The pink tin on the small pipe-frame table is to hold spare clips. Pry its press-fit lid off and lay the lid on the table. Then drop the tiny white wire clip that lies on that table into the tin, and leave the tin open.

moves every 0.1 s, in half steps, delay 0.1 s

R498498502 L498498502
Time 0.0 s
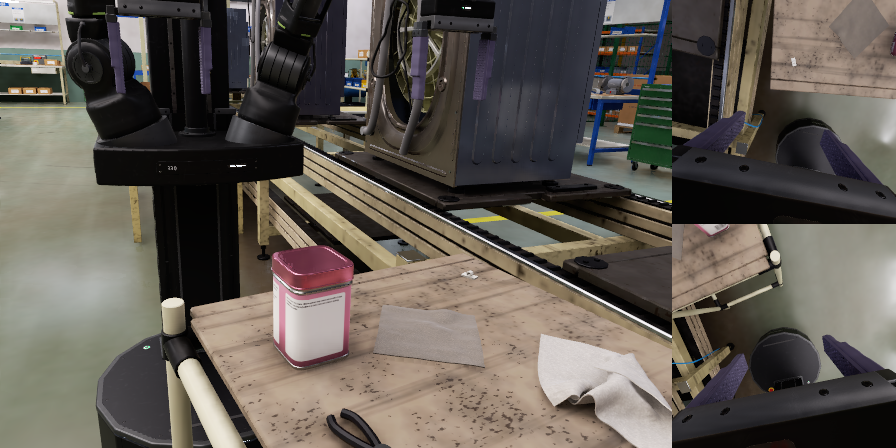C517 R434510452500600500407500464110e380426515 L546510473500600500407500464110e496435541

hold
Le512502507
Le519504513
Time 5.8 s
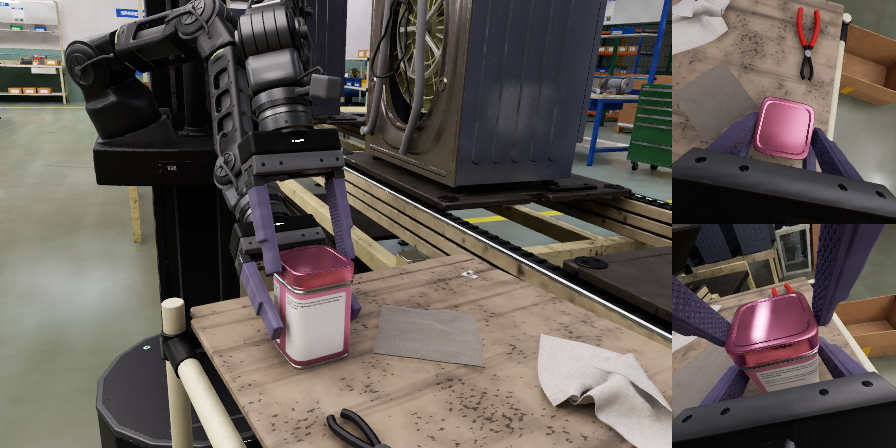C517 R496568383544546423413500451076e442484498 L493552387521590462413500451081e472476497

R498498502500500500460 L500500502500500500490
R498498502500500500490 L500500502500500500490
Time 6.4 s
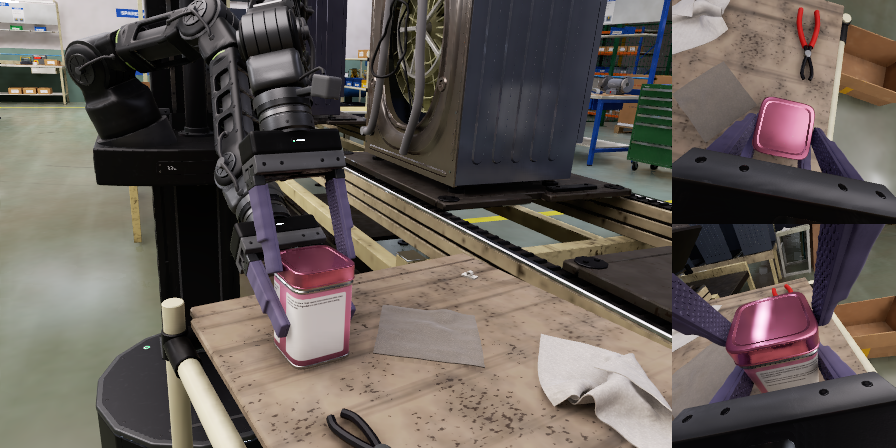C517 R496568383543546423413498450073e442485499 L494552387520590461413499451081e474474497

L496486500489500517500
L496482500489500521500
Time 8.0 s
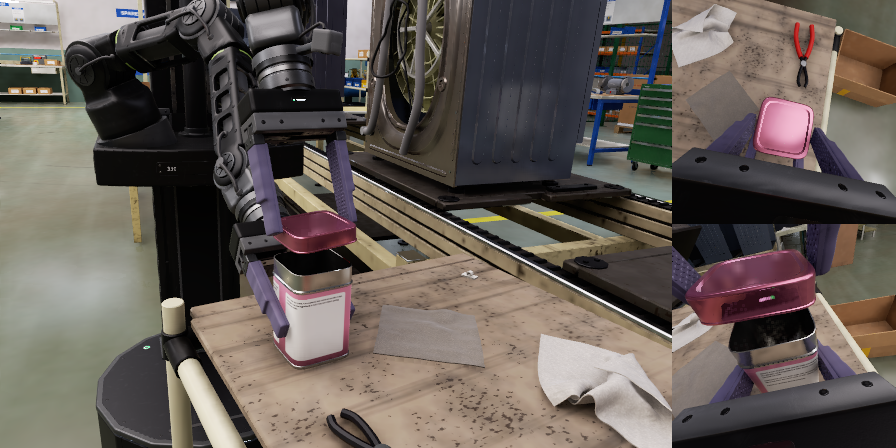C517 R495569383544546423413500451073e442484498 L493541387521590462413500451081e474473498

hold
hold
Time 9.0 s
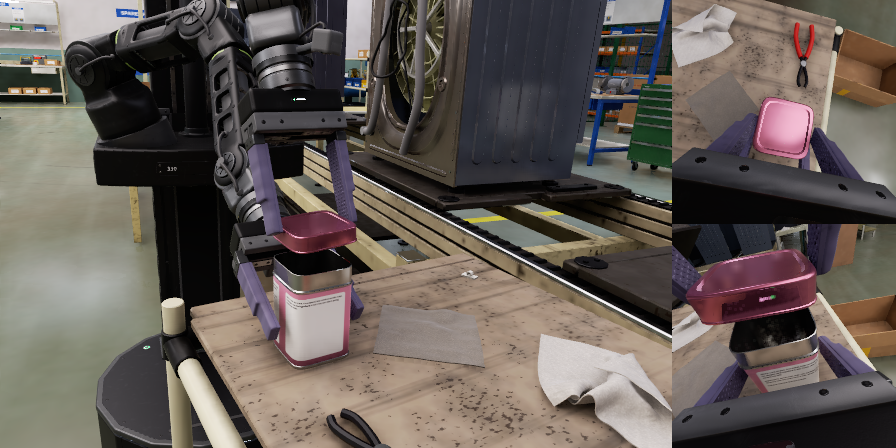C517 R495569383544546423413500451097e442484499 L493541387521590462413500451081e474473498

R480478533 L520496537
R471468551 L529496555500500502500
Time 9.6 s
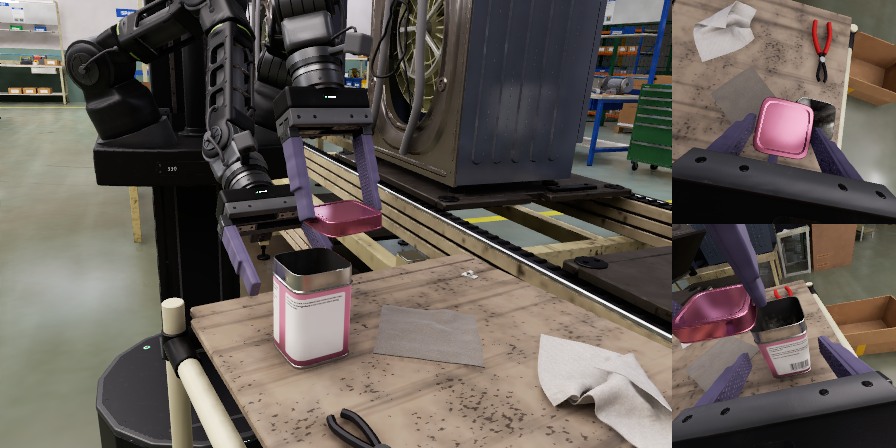C517 R487559400544546423413500450097e441467513 L504541405520590461413498451081e481450513

R472472545 L552504589500500502500
R483484523 L550520587500500504500
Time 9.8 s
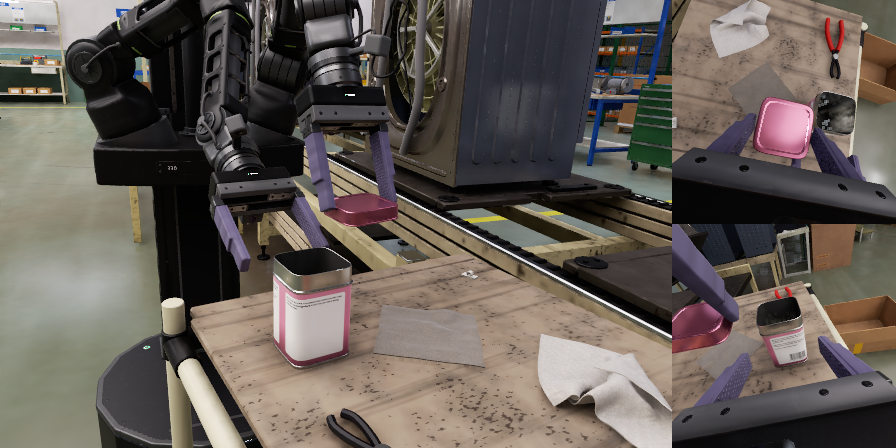C517 R483555406544546423413500450097e440462517 L510541414519590460413497451081e485444520

L546538580
L533564558
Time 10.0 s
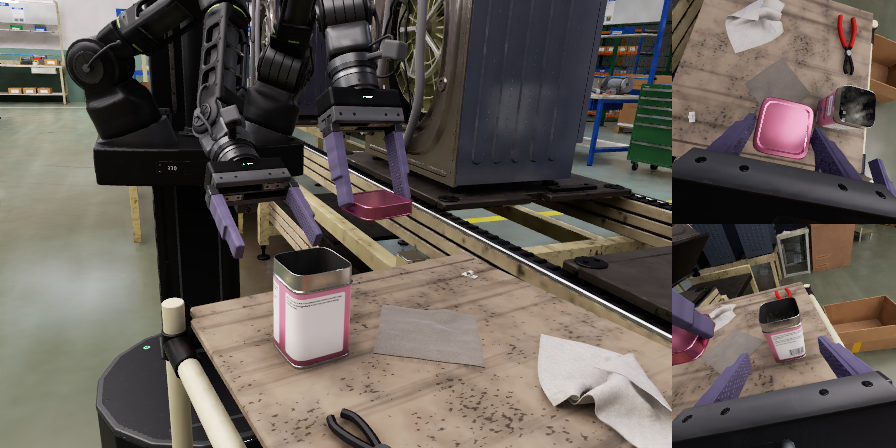C517 R482554408544546423413500451097e440462518 L516544424518590460413496451081e489442525

L520584537
L509592518
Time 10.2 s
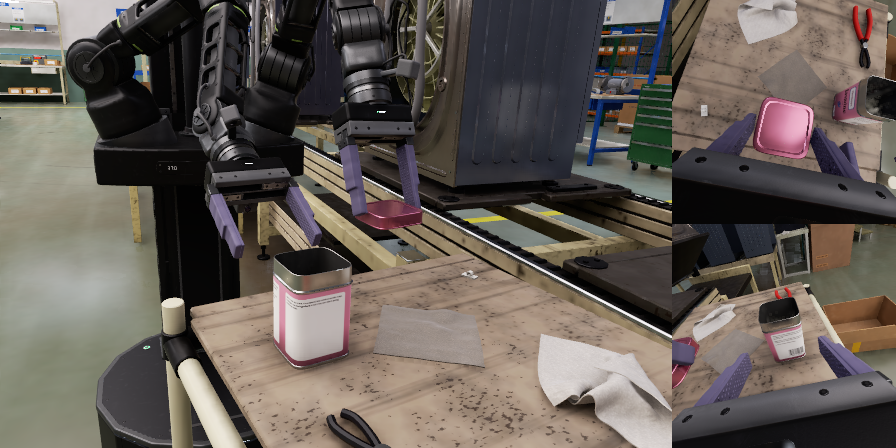C517 R482554408544546423413500451097e440462518 L520552429518590460413496451081e490443523

L500588506
L498574502
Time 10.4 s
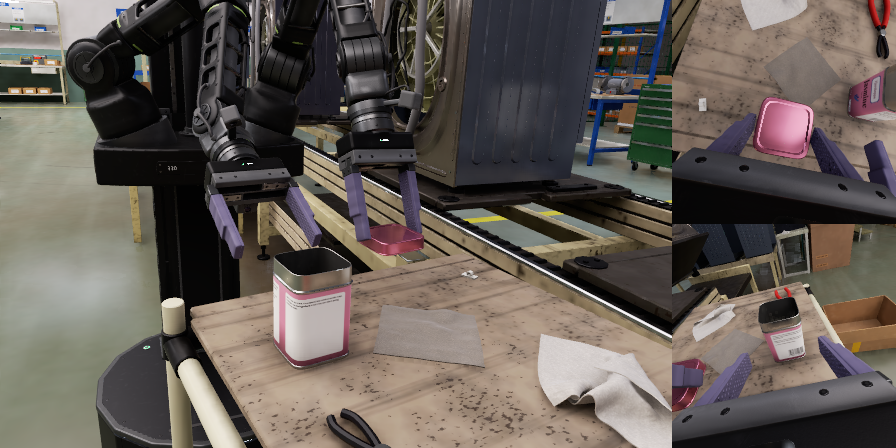C517 R482554407544546423413500451097e440462518 L520563431518590460413496451081e491448519

L498558502
L500542502
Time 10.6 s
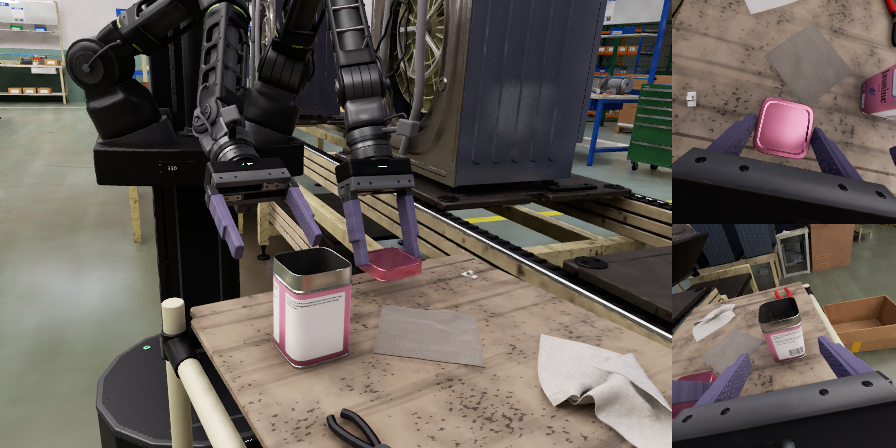C517 R482554407544546423413500451097e440462518 L520571431518590460413496451081e491451515

L500530502
L498514502
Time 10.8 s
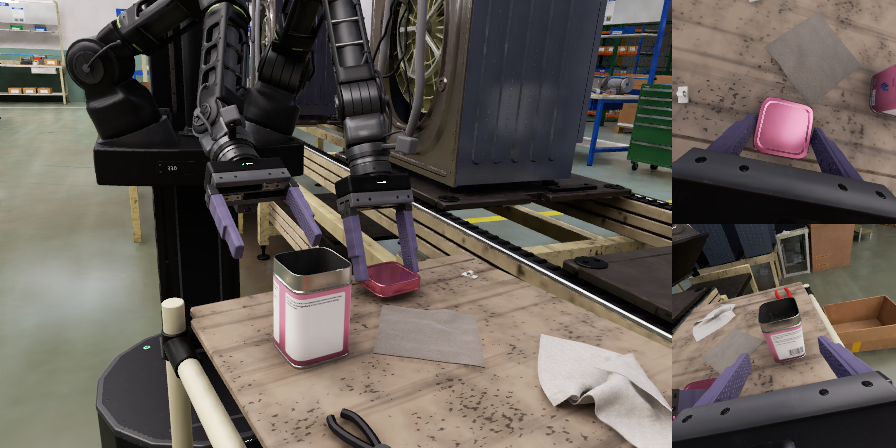C517 R482554407544546423413500451097e440462518 L521575431518590460413496451081e491453514

R498498502
hold
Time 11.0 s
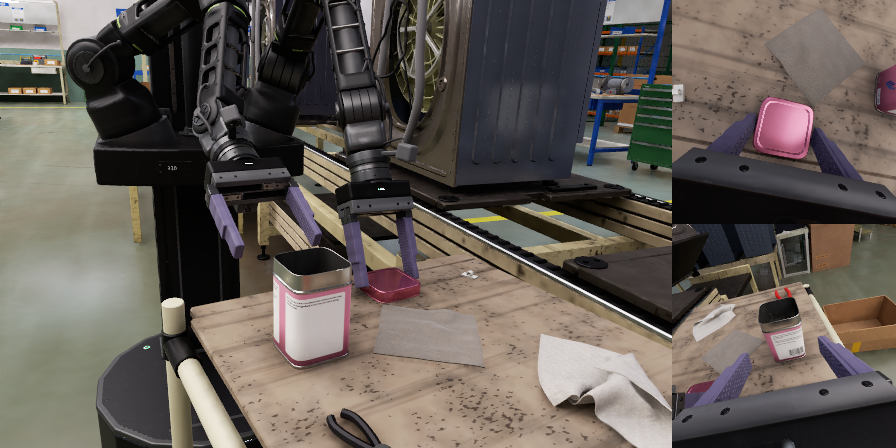C517 R482554408544546423413500451097e440462518 L521576431518590460413495451081e491453514

hold
L498498500500500500500
hold
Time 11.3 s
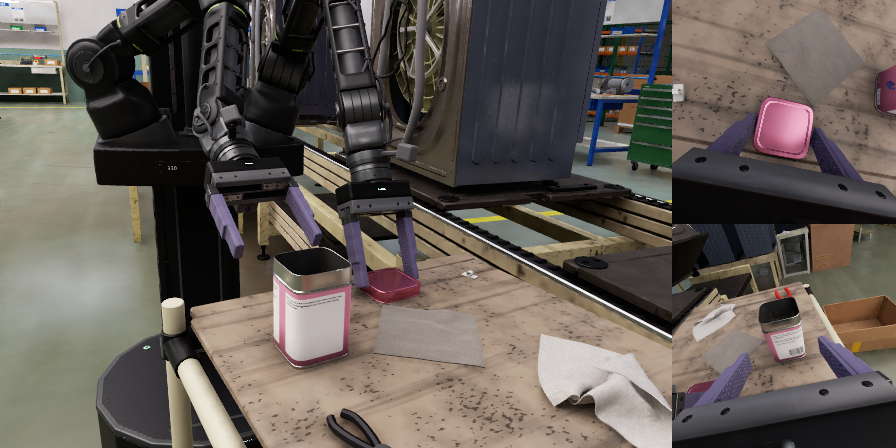C517 R482554408544546423413500451097e440462518 L521576431517590460413495451081e491453514

hold
L498498502
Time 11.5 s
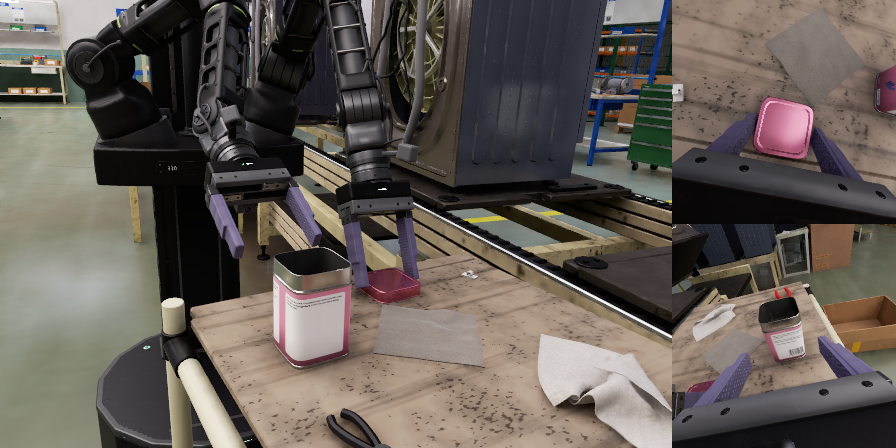C517 R482554408544546423413500451097e440462518 L521576430518590460413495451081e491453514

L498498502500500500515
hold
hold
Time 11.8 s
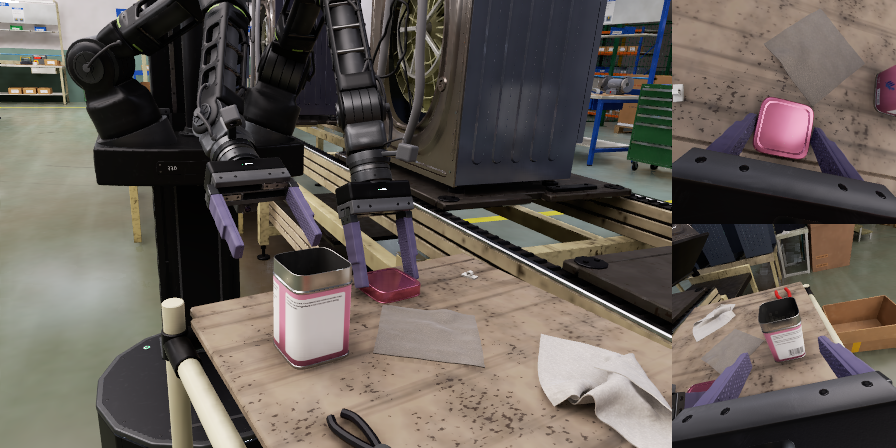C517 R482554408544546423413500451097e440462518 L521576431517590460413495451081e491453514

hold
hold
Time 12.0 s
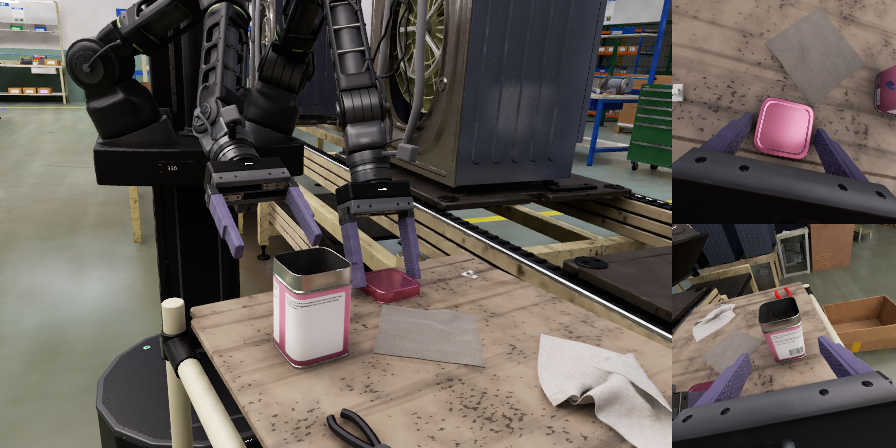C517 R482554408544546423413500451097e440462518 L521576431517590460413495451096e491453514

R488490507506500502500 L498484502
R471482519514500507500 L498464502
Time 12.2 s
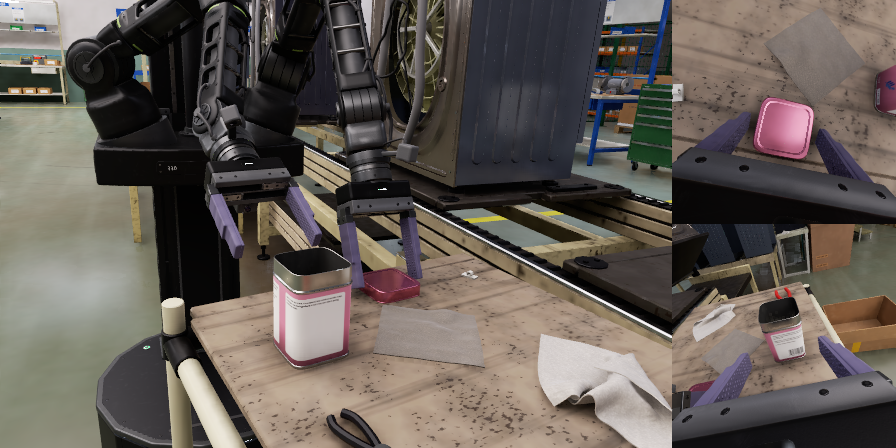C517 R482554408544547423413500451097e439460518 L521576431517590460413495451096e491453514

R455472528521500513500 L508442506506496502500
R446466535527500515500 L523432515516490509500
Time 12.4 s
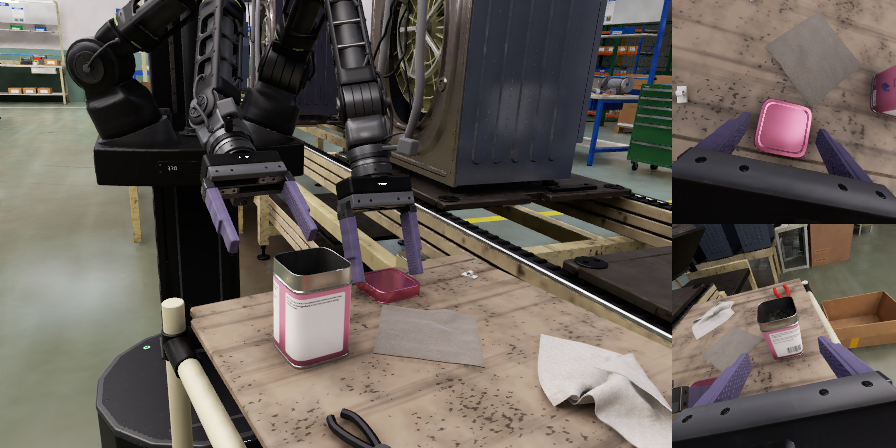C517 R478552410542553426413500451097e432451517 L521571431517590460413495451096e492450517

R442464539529500517500 L551444525521484513500
R438462539531500518500 L578470534523482515500
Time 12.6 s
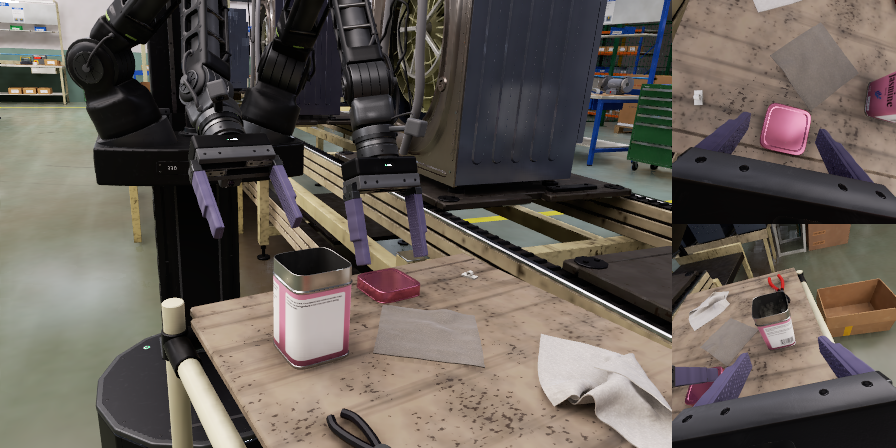C517 R472548414538563433413500451097e421442515 L525564433516593467416495446096e496449520

R438462539531502518500 L590486538523482515500
R438460539531500518500 L592494539523482515500
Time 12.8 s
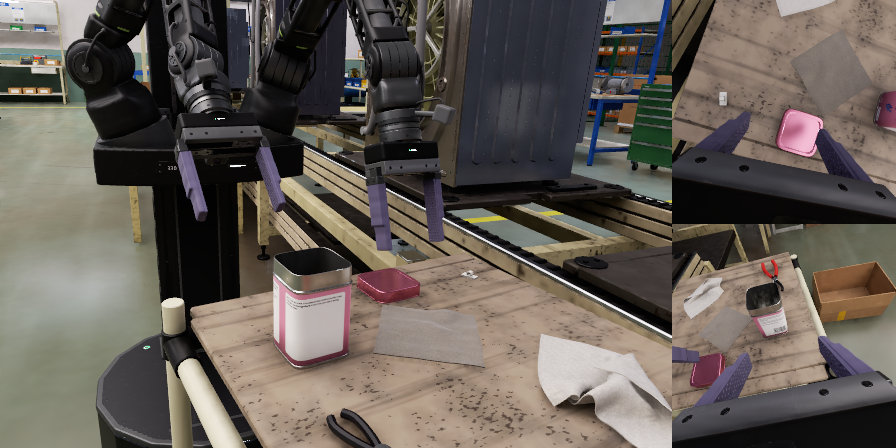C517 R464542420532575442413500451097e408434513 L537561438511597480421496439096e502453520

R438460541531500518500 L586502538523482515500
R438458539531500518500 L578510536521482513500
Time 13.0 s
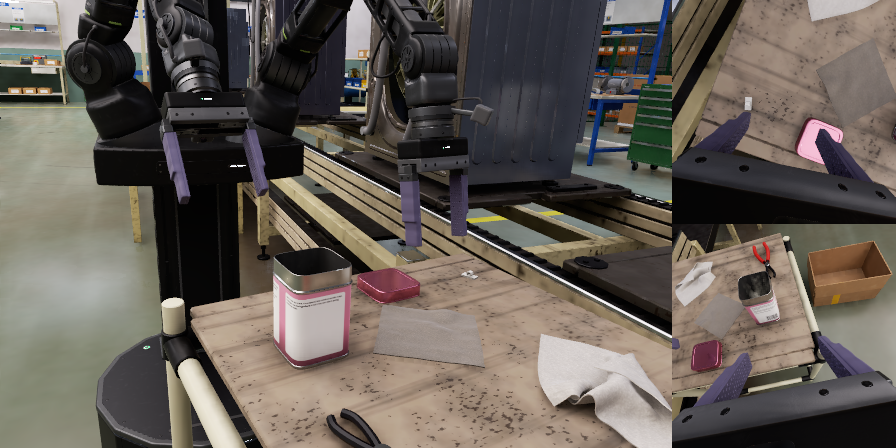C517 R459539423529581449413500451097e396430511 L545561441507599487425497434096e507459518

R444462537527500517500 L555522527517486511500
R454468532523500513500 L527534515512490509500
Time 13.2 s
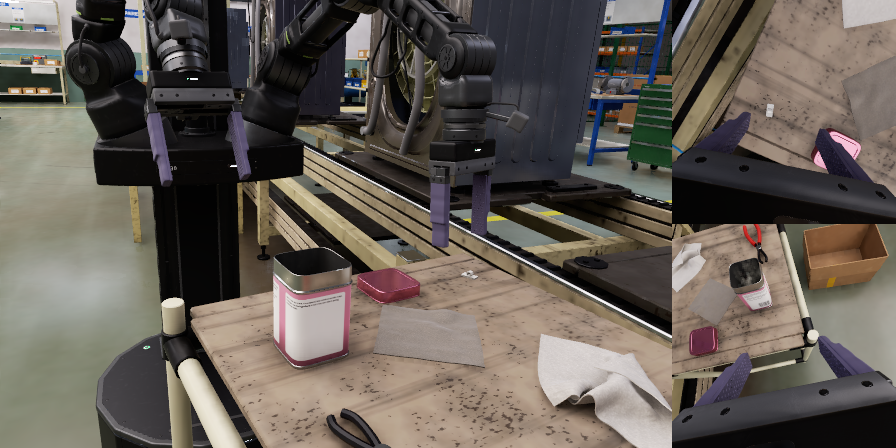C517 R451534428522589460413500451097e389429510 L554564445502600497430499429096e511467515

R471480521516500509500 L510526506508494504500
L502510502
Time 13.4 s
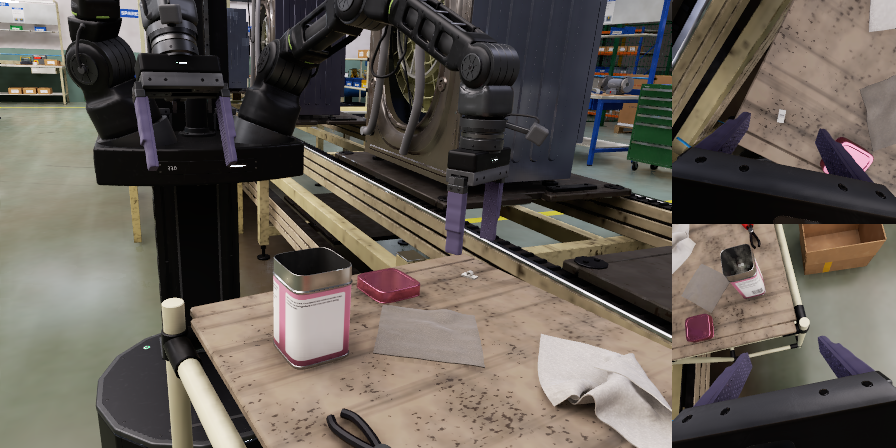C517 R448532430520592465413500451097e385428510 L555567445500600499432499427096e512472513

hold
R498500502
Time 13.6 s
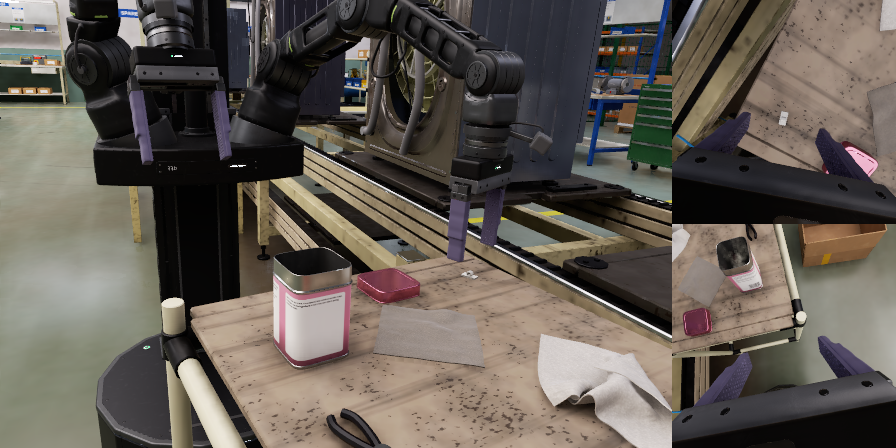C517 R447531431519592467413500451097e385428510 L555568445500600500432500427096e512473513

hold
hold
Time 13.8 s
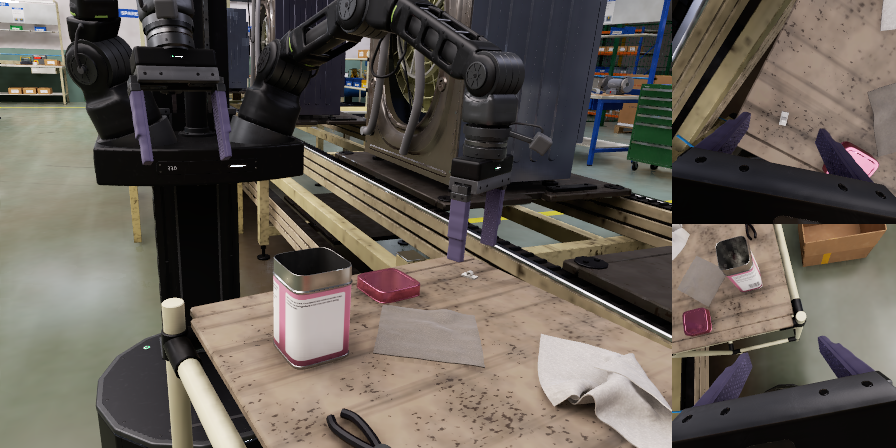C517 R447532431519592467413500451097e385428510 L555568445500600500432500427096e512473513

hold
R496500500 L498496500
hold
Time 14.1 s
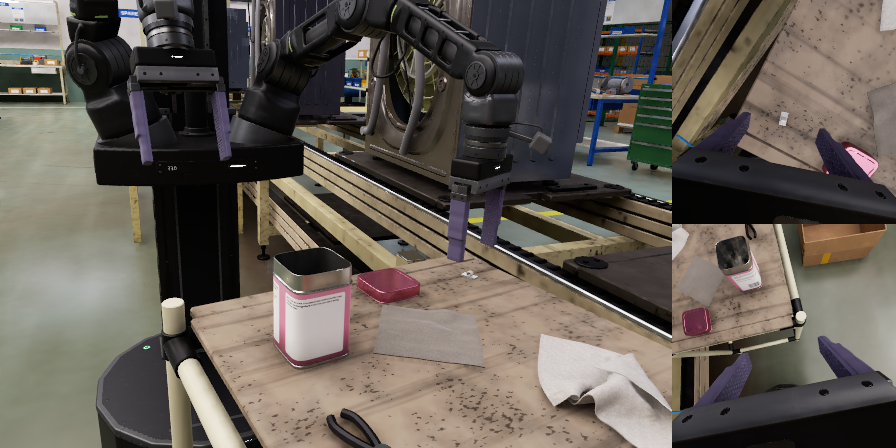C517 R447532430519592467413500451097e385428510 L555568445500600500432500427096e512472513

hold
hold
L498508502500500500460
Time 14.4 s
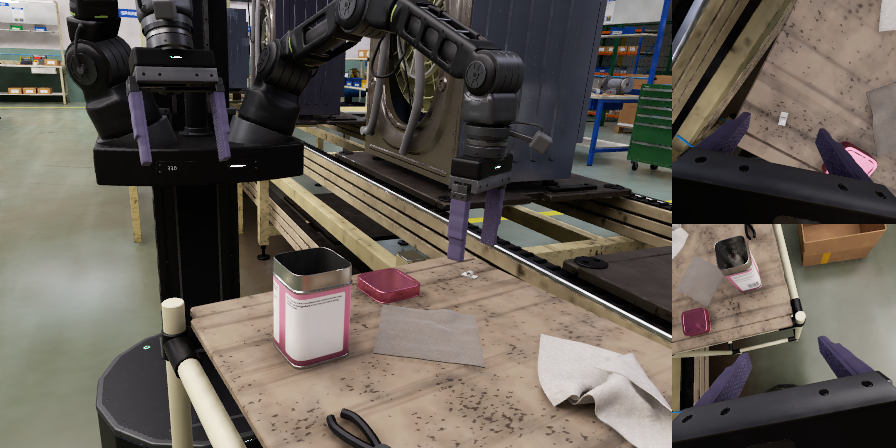C517 R447532430519592467413500451097e385428510 L555567445500600500432500427096e512473513

L498520502500500500460
L498528502500500498460
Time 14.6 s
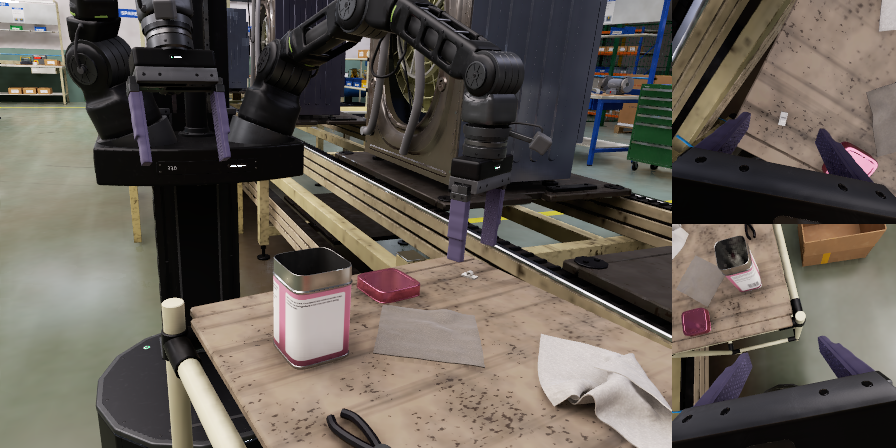C517 R447532430519592467413500451097e385428510 L555569445500600500432500427096e512474512

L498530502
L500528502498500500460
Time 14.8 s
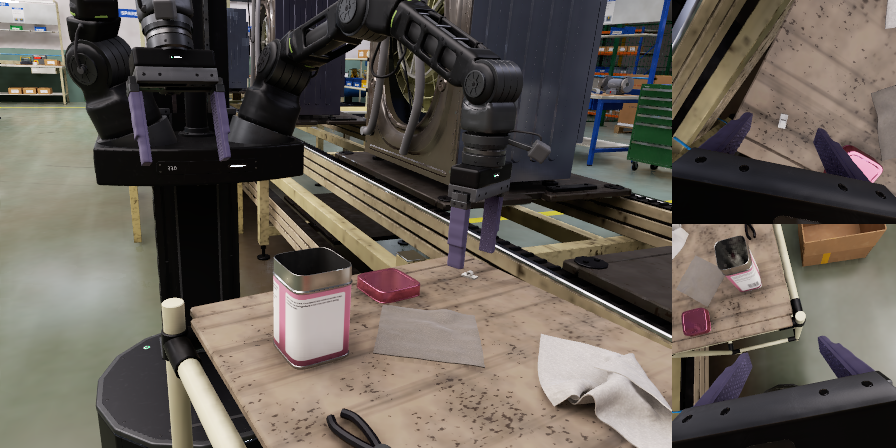C517 R447532430519592467413500451097e385428510 L555573445500600500432501427082e512475512

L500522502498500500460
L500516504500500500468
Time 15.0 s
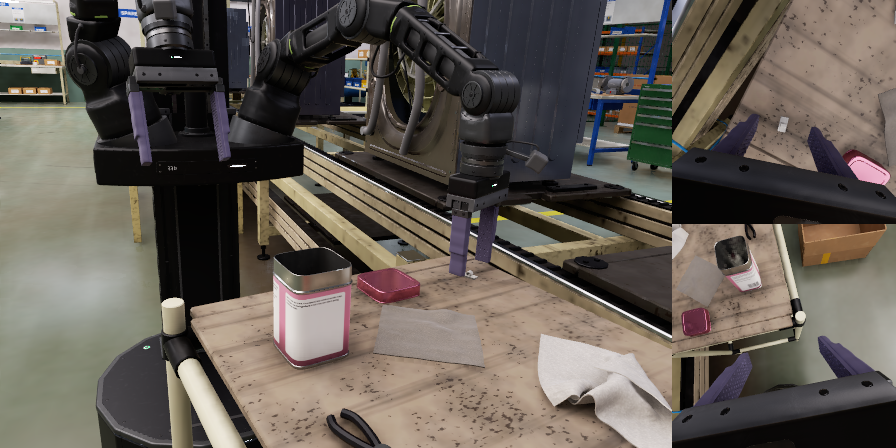C517 R447532430519592467413500451097e385428510 L555576445500600500432500427059e512476512

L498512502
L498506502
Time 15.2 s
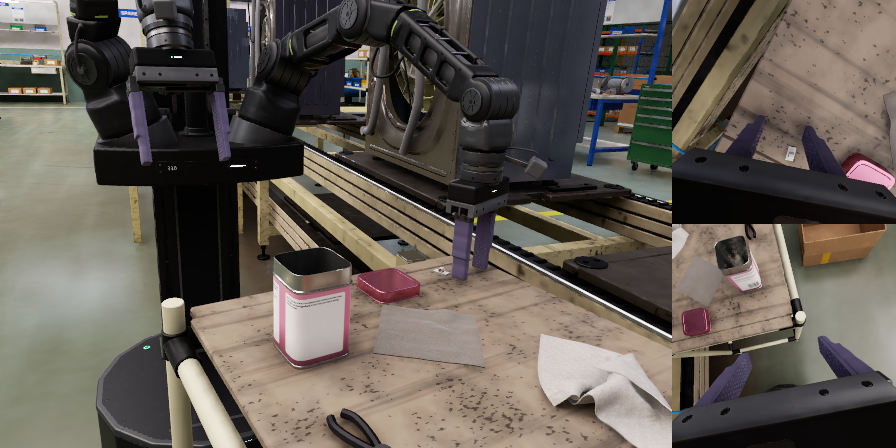C517 R447532430519592467413500451097e385428510 L556578445500600500432500427048e513477511

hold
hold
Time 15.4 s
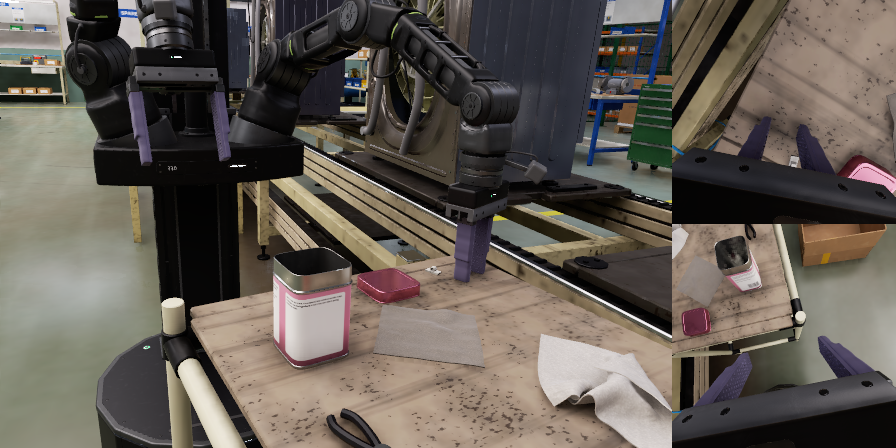C517 R447532430519592467413500451097e385428510 L555578445500600500432500427036e513477511

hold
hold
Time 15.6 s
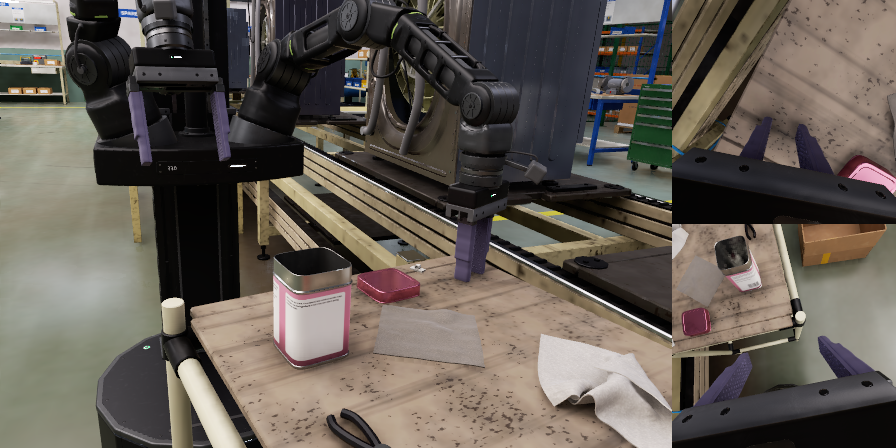C517 R447532430519592467413500451097e385428510 L555578445500600500432500427036e513477511

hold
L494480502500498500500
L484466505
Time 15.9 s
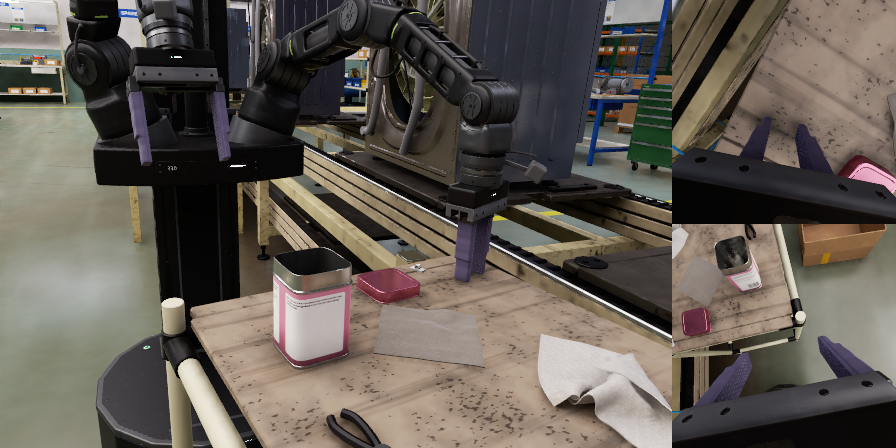C517 R447532430519592467413500451097e385428510 L555576445500600500432500426036e512476511

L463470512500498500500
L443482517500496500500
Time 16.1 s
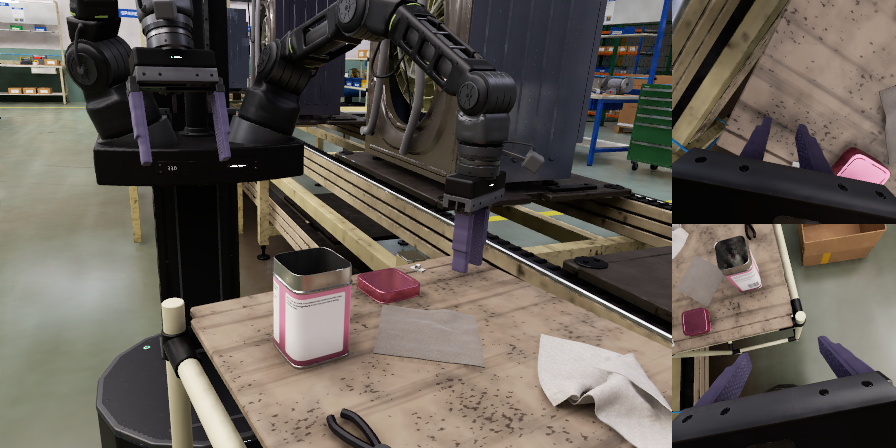C517 R447532430519592467413500451097e385428510 L552573447500600500433500426036e511471513

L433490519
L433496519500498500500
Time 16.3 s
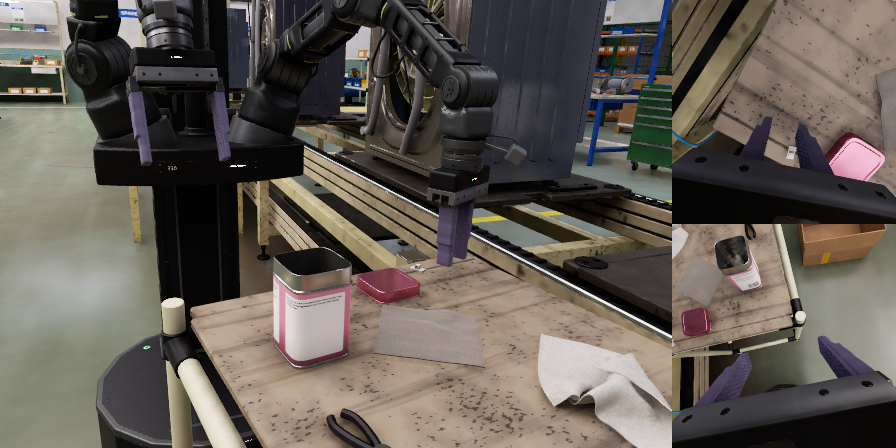C517 R447532430519592467413500451097e385428510 L544572448500600500434500425036e508464514

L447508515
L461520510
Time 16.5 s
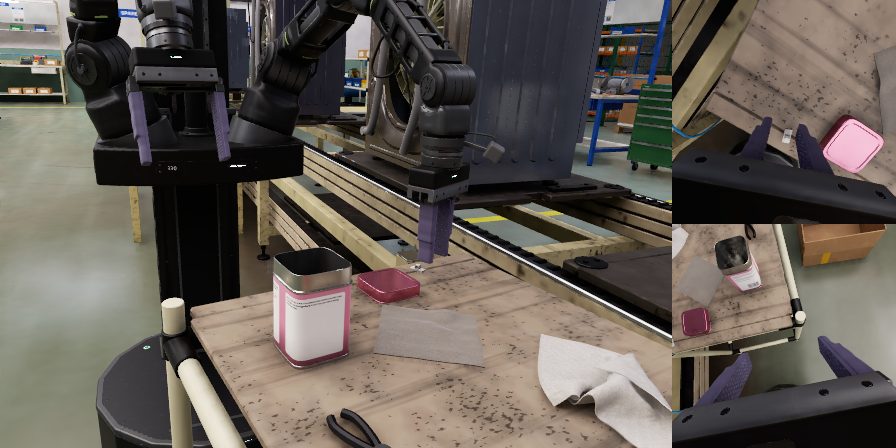C517 R447532430519592467413500451097e386428510 L538573450500600500434500425036e506461515

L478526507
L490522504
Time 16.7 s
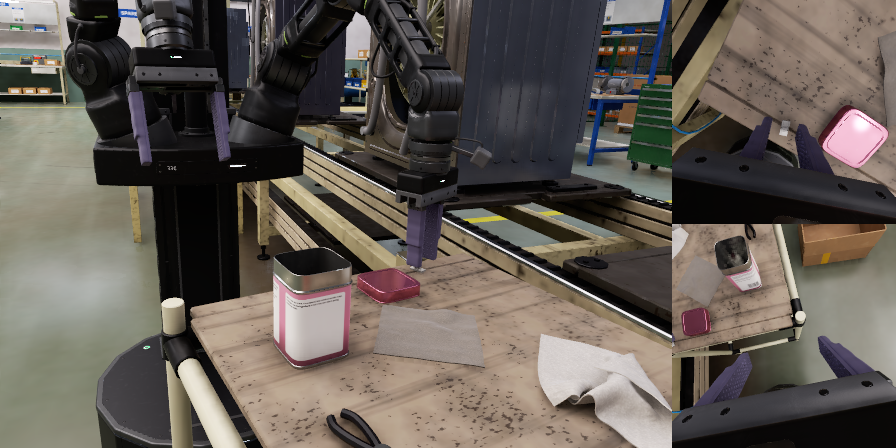C517 R447532430519592467413500451097e386428510 L536576451500600500434500425036e505461515

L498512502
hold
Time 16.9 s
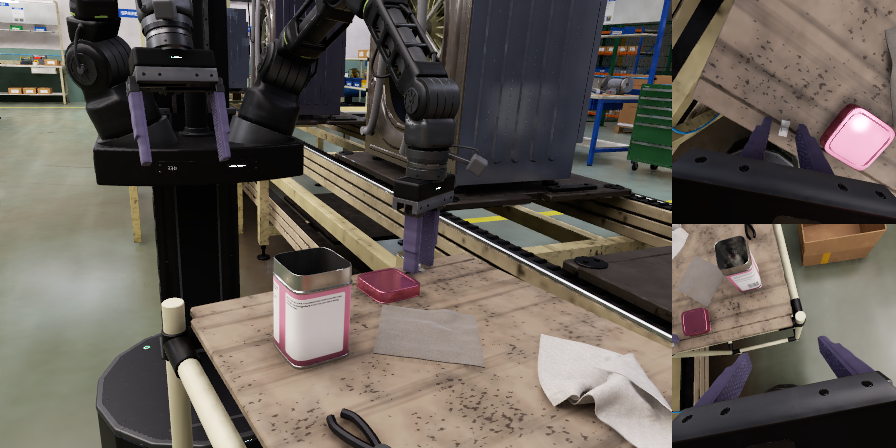C517 R447532430519592467413500451097e385428510 L535578451500600500434500425036e505462514

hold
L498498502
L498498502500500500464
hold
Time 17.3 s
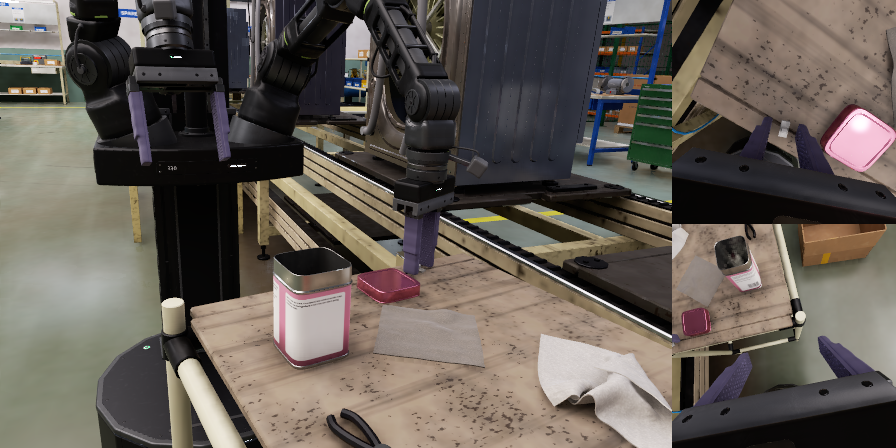C517 R447532430519592467413500451097e385428510 L535578451500600500434500425036e505462514

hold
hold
